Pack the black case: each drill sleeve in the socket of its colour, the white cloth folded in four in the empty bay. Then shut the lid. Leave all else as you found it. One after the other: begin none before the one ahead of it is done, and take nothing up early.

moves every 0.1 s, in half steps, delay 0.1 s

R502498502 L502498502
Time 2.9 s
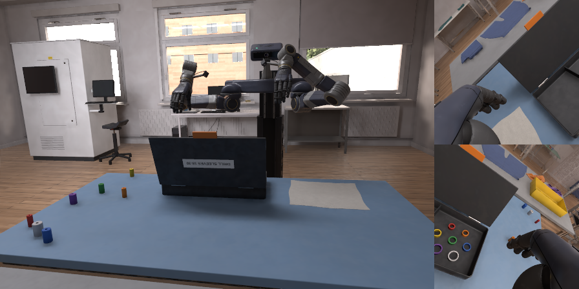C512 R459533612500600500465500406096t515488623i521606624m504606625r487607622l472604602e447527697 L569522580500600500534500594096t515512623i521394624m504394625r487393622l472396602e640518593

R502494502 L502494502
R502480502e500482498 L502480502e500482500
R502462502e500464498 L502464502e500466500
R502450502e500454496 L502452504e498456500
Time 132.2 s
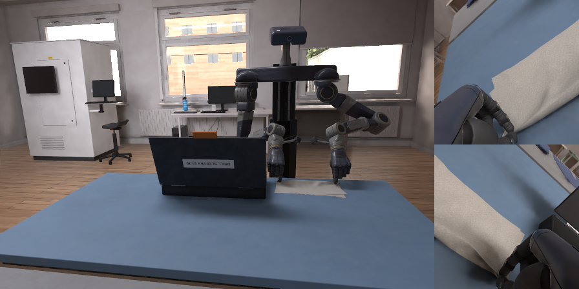C512 R569612568501600500483500402000t516541622i517554624m506545563r490543556l478542551e536593656 L629613556500600500517500599000t516460622i517446623m507455563r490457556l478459551e704558618

R498500502
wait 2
Li501509497
Rt500504499i500495498m500500502r500499502l500499501 Lt500496499i500504499m500500502r500501502l500501501
Rt500494501i499505501m500499504r500499504l501498505 Lt499506501i499495501m500501507r500502506l501502506
Rt499487502i498511502m500497508r500497507 Lt499512502i498488502m500501506l501502505
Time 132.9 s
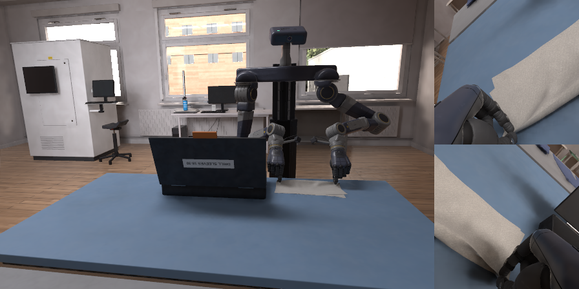C512 R569612568501600500483500402000t516541622i517554624m506545563r490543556l478542551e536593656 L629613556500600500517500599000t516460622i517446624m507455563r490457556l478459551e704558618

Rt499486502i498512502m500499509r500498507l500499504 Lt499513502i498487502m500501508r500501508
Rt500491501i499508501r500499505 Li499492501l500500502
Rr500500502l500500502 Lt500503500r500501503
Rm500500502r500500502 Lm499500502r500500501l500500502
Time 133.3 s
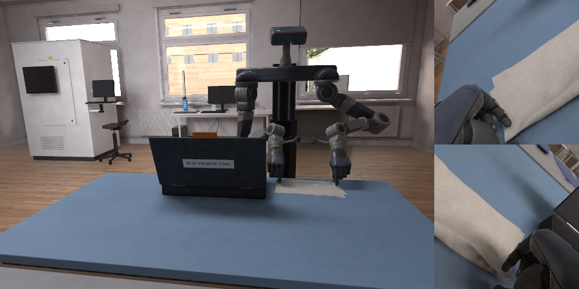C512 R569612568501600500483500402012t515528624i515566626m506543573r490540564l478540556e536593656 L629613556500600500517500599012t515472624i515434626m507457573r490460565l479461556e704558618

R498496502t500497500i500503500m500500501l500500502 L498496502t500503500i500497500
R498482502t500489500i500511500 L500480502t500511501i500489500l500500502
R500468502t500488500i500511500 L500464502t500512501i500488500
R502458498500496500500t500491500l501499501 L494456502500506500500
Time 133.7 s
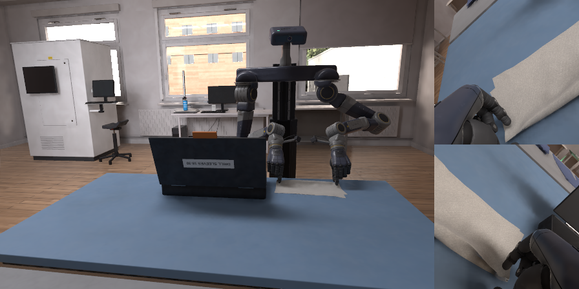C512 R568611568500600500483500402018t515524624i515570626m506543574r490540566l478540558e535593654 L629611556500600500517500599018t515476624i515430626m506457575r490460566l478461558e704558618

R504456496500490500500 L490456503500512500500
R506470492500486500500 L486472503498518500500
R509488487500480498500 L482490503498524500500
R513498483500474498500 L480498503500528500500
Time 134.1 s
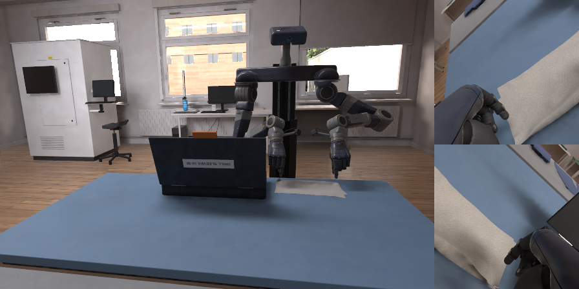C512 R570603567500600500489500401031t515515624i515578626m506543574r490540566l479539559e528591644 L627603556500600499525501597031t515485625i515421626m506457575r490460566l478461559e706554615

R515500479500470498500e476490469 L478500503500532498500e511466475
R515500477502470498500 L476502503498534500500e508462473
R515502477502468498500 L476502503498534500500e509464475
R519502479500468498500 L476500503498534500500
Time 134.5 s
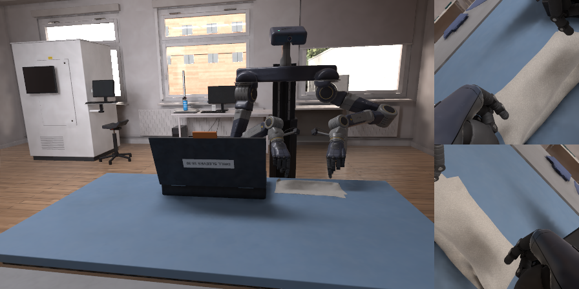C512 R573603562501600501510501401031t515515624i515578626m506543574r490540566l479539559e523589638 L623603557500600499547501588031t515485625i515421626m506457575r490460566l478461559e708547610

R517500479500468498500 L476500505500534500500
R517500479500468498500 L476502505500536500500
R517500477500468496500 L476502503498536500500
R517502477500468498500 L476500503498534500500
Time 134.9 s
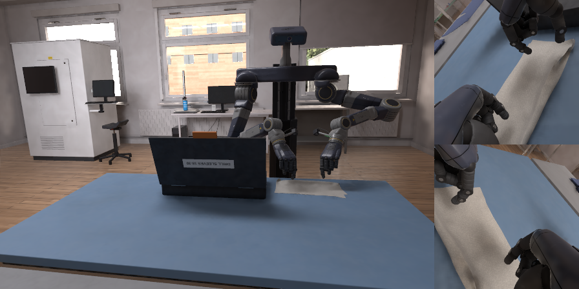C512 R577603557502600502534502406031t515515624i515578626m506543574r490540566l479539559e518587631 L617604557500600498569501573031t515485625i515421626m506457575r490460566l478461559e708539603

R517502479500468498500 L476500505500534500500
R517502479500470498500 L476500505500534498500
R515500477500470498500 L476500503498534498500
R517500479500468498500 L476502503498534500500e471440448
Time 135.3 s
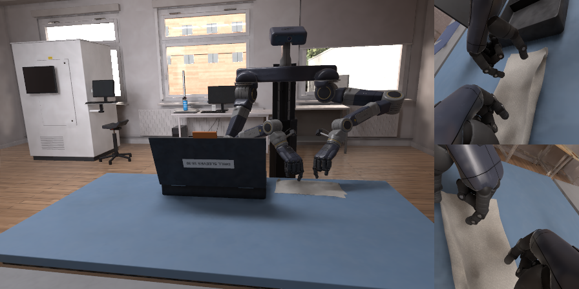C512 R581604552502600504556502417031t515515624i515578626m506543574r490540566l479539559e515583623 L612604558501600497585501552031t515485625i515421626m506457575r490460566l478461559e706528594

R517500479500468496500 L476502505500534500500e465436446
R517502479502468496500e497486484 L476500503500534500500e461446450
R515502477502468498500e495476456 L476500503498534500500
R517500477500468500500e493470448 L476500503498534500500
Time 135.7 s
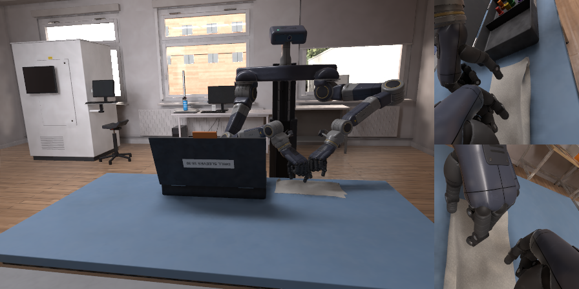C512 R584605546503600505574501433031t515515624i515578626m506543574r490540566l479539559e514577616 L607604558500600496596501529031t515485625i515421626m506457575r490460566l478461559e699516583

R517498477500470498500e501470456 L476500503500534500500
R519500479500470498500 L476500505500536500500
R517502479500468498500 L476502505498536500500
R517502479500468498500 L476502505498534500500e481536485
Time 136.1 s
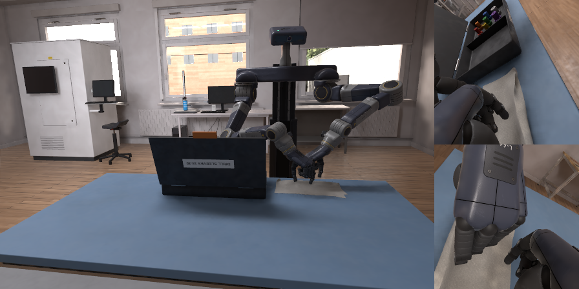C512 R588605541502600506588501452031t515515624i515578626m506543574r490540566l479539559e515571606 L602605558499600496600501503031t515485625i515421626m506457575r490460566l478461559e695519579

R515500481500472498500 L476500505500532500500e479528483
R511498485500478498500 L482498503500526500500
R507498490500484498500 L486500503500518500500
L492500504500510500500
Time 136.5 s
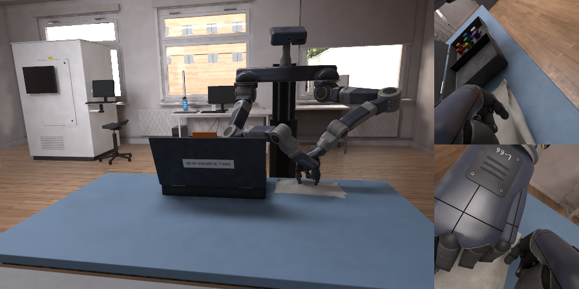C512 R592605536502600507596500472031t515515624i515578626m506543574r490540566l479539559e519565598 L598605559498600495598501480031t515485625i515421626m506457575r490460566l478461559e691526577

R500498500500498500500
hold
hold
R498518504 L500516500498498498500
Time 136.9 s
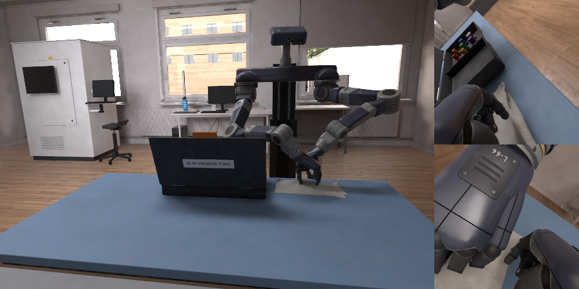C512 R592605535502600507597500476031t515515624i515578626m506543574r490540566l479539559e520564597 L597605559498600496597501475031t515485625i515421626m506457575r490460566l478461559e690527576

R498534504 L500534500
R500536502 L498536500
R500528502500500500500 L498528500e490514495
R498524502 L500522502e490508495
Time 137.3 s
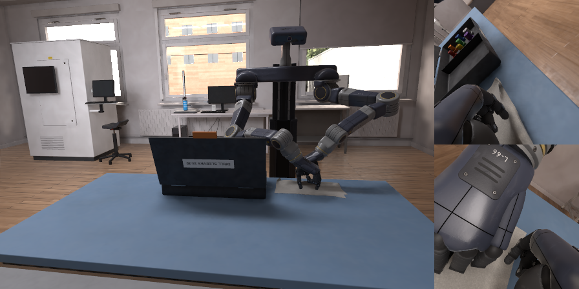C512 R592611536502600508597500475031t515515624i515578626m506543574r490540566l479539559e521566598 L597611558499600495597500476031t515485625i515421626m506457575r490460566l478461559e689530576

R498516502 L500516502e494510498
R498508502 L500510502e496512500
Ri500501500 Lt501500499
L500508500500500498500
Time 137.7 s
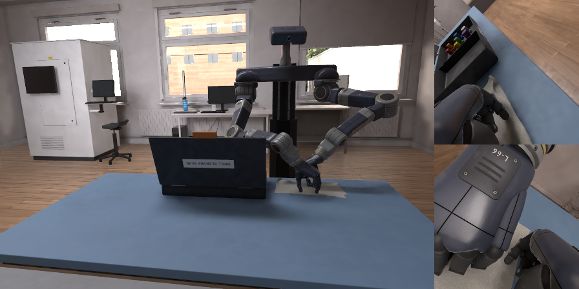C512 R592614536502600507597499475031t515515624i515578626m506543574r490540566l479539559e522567599 L597614559498600494597500476031t514485625i515422625m506457575r490460566l478461559e689531576

Lt501499499
R498508502 L502508502
Rt500504501i500498500 L502508502t500497500i500502500
Rt500506500i500494500m500500499r500500499 Lt500494500i500506500m500500499
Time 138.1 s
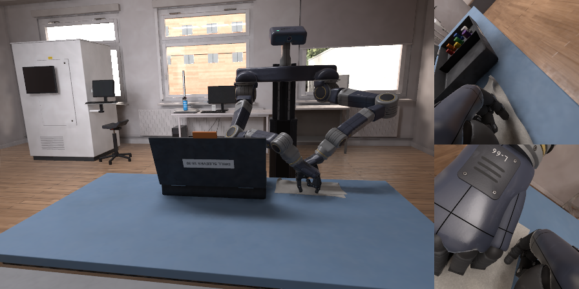C512 R592614536502600507597500475031t515515624i515578625m506543574r490540566l479539559e522567598 L597614559498600495597501476030t515485624i515422625m506457575r490460566l478461559e689532576

R498510502t500512498i501488498m500500497r500500497l500500498 Lt500489499i501512499m501500497r500500497l501500498
Rt501518497i502484497 L502508500t501484498i502516498
Rt500517497i501486497m500500497r500500497l501500497 Lt501486497i502516497m500500497r500500497l501499497
Rt500512498i500490498m500500497r500500497 Lt501488498i502513498m500500497r500500497
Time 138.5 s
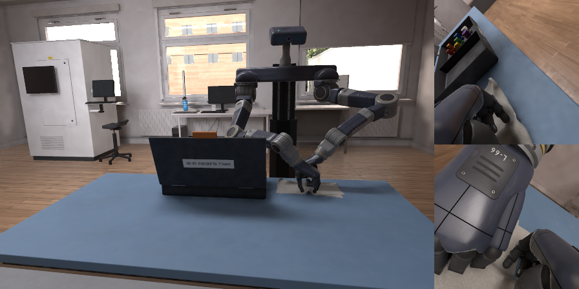C512 R592614536502600508597500475017t516524623i516567624m506543572r490540564l479539558e522567598 L596614559498600495597501476016t515474623i515431624m506457572r490460564l479461558e689532576

Rt500505500i500496500m500500497r500500497l501501497 Lt500496500i500504500m500500497r500500497l501500498
Rt499500501i499500501m500500497r500500497 Lt500500501i499499501m500500497r500500497l500500498
Rt499497502i499503502m500500497r500500497l500500498 Lt500503501m500500497r500500497l500500498
Rm500500497r500501498l500500498 Lt500503501m500500497r500499498l500500498
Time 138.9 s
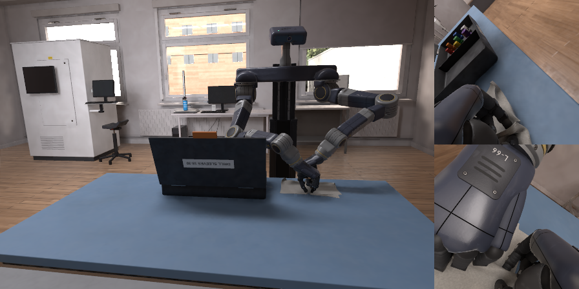C512 R592614536502600508597500475001t517535622i517558623m507543568r490540561l479540555e522567598 L597614558499600495597500476002t516466622i517441623m507457568r490460561l479460555e689532575

Rt499496502i499504502m500500499 Li499497502m500500499l500500499
Rt499493502i499506502m500500502r500500502l500500502 Lt500506502i499494502m500500502r500500502l500500502
Rt499491502i499509502m500498504r500500506l500499503 Lt500508502i499491502m500502504r500500504l500500503
Rt499490502i499510502m500500507 Lt500508502i499490502m500500507l500501503
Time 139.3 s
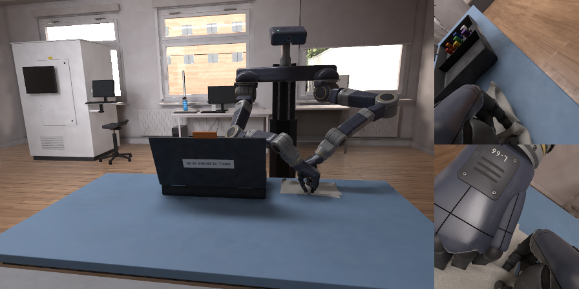C512 R593614536502600507597499475004t516533623i516560624m507543567r491540560l479540554e522567598 L597614559499600494597500476005t515468623i516440624m507457567r490459560l479460554e689532575

Rt499490502i499510501l500500502 Lt500509501i499490502r500500502l500500502
Rt499491502i499509501r499500502l500500502 Lt500508501i499491502r500500502l500500502
Rt499491501i500507500m499501502 Lt500508501i499491502
Ri500505501l500500502 Li499491502m500499501r500500502l500500502
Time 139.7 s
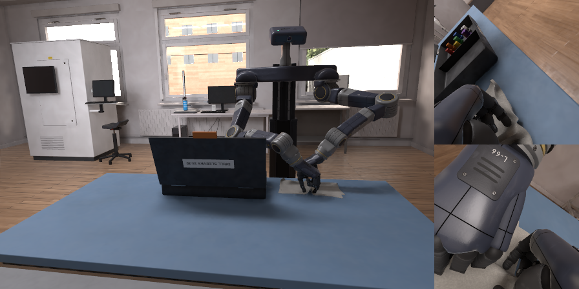C512 R593614536503600507597499475014t516528624i515569625m507543573r490540565l479539557e522567598 L597614558499600494597500476015t515475624i516435624m507457573r490459563l478460558e689531575

Rt499502500i500498500l500500502 Lt500496500i500499501r500500502l501501502
Rt500510499i501490499m500500498r500500499l501500500 L500510502t501488498i501507499m500500499r499500500l501500500
Rt501516497i502485497m500500497r500500497l501501497 Lt501482496i501513497m500500497r500500497l501500497
Rt501516496i502485496m500500497l501501497 Lt502483496i502514496l501500497
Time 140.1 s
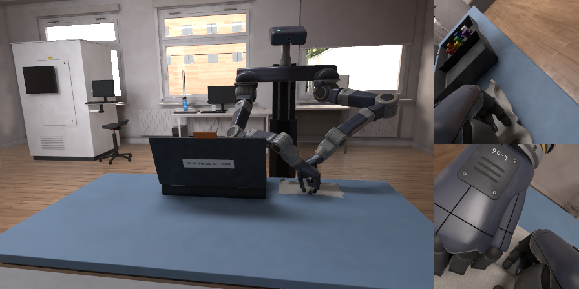C512 R593614535502600507597500475010t516531624i516566625m506544573r490540565l479539558e522567598 L597614558498600494597500476009t515471624i516436625m507457573r490459565l479461559e689532576

R498510504t501511497i501490497m500500497r500500497 Lt501489497m500500497r500500497l501500497
Rt500506498i500494498m500500497r500500497l500500498 Li501505499m500500497r500500497l500500498
Rm500500497l500500498 Lt500494498i501506498m500500497l500500498
Rt500506498m500500497r500500497l500500498 Lt500494498m500500497r500500497l500500498
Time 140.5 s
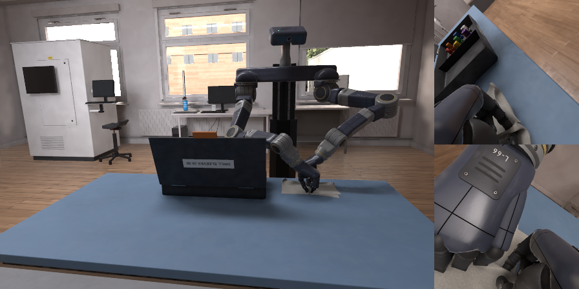C512 R592614536502600507597500475000t516540621i517557623m506544569r490540561l479540555e522567599 L597614558499600494597500477000t516461621i517444623m507456569r490460561l479461555e688532575

Ri501494498m500500497r500501497l500501498 Lt501493498i501507498m500500497l500499498
Rm500500497l500501498 Lm500500497r500499497l500499498
Rt500507498m500500497r500501498l500501498 Lm500500497l500499498
Ri501493498r500501498 L502508502t500492498i501508498
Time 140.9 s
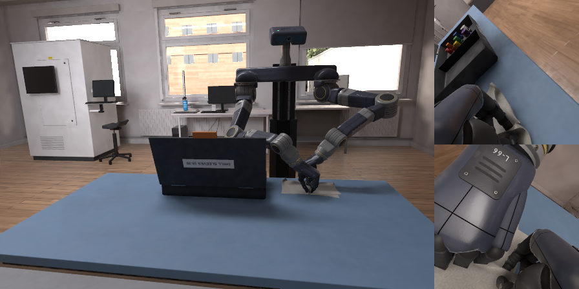C512 R592614536502600507597500475000t516541621i516557623m506544565r490541558l478541552e522567599 L597614558499600494597500477000t516461622i517445623m507456565r490459558l479460553e688532575

Rm500501498l500501499 Lm500499498r499499499l500499499
R498508502r500501499
Rr500501499 Lt501491497i502509497r499499499l500499499
Lt501490497r500498499
R498498502r500501499 L502500502
R498482502 L502484504i501509497r500499500
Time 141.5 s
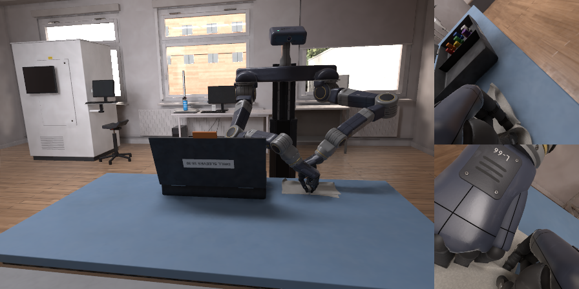C512 R592614536502600508597499475000t516541621i516557623m506545563r490542556l478542551e522567599 L597614558499600494597500477000t516460622i517445623m507455563r490457556l478458551e688532575

R500466502t500507498i501493498 L500468504
R500456502i501492498 L500458504i501510496
R498464504 L500466504t501490496
Rt500508497
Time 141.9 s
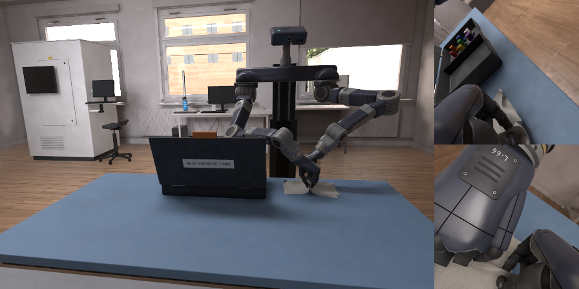C512 R592608536502600508597500475000t516541622i516557623m506545563r490543556l478542551e521566598 L597608558499600494597500476000t516460623i516445624m507455563r490457556l478458551e690528576

R498496502t500509497i501491497 L498496502
hold
hold
R500478502t501510497 L498478502e502482498
